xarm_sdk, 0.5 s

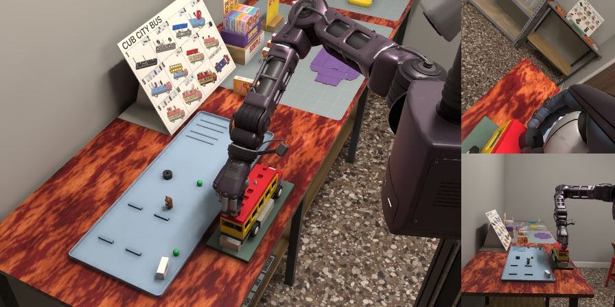R 398 -125 122, 0 0 -100, 38 93 0, 19, tips 12 22 104, 20 53 105, 5 54 105, -9 36 47, -18 35 43. Base. Camera 332 675 987, 7 -75 -66, -100 -10 0
arm.set_servo_cartesian([398.1, -125.3, 121.9, -179.9, 0.1, 157.7])
arm.set_gripper_position(204)
arm.move_thumb(11.5, 21.7, 104.5)
arm.move_index(19.7, 53.0, 104.9)
arm.move_middle(5.1, 54.1, 105.1)
arm.move_ring(-8.9, 35.7, 46.8)
arm.move_little(-18.3, 34.9, 43.0)
base.move(0.0, 0.0, 0.0)

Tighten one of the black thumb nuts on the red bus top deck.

arm.set_servo_cartesian([398.3, -125.2, 121.2, -179.9, 0.5, 118.3])
arm.set_gripper_position(45)
arm.move_thumb(13.7, 34.3, 101.4)
arm.move_index(19.3, 48.4, 103.9)
arm.move_middle(5.1, 47.9, 103.1)
arm.move_ring(-9.1, 36.0, 46.5)
arm.move_little(-17.8, 34.0, 43.6)
base.move(-0.1, 0.1, 0.0)
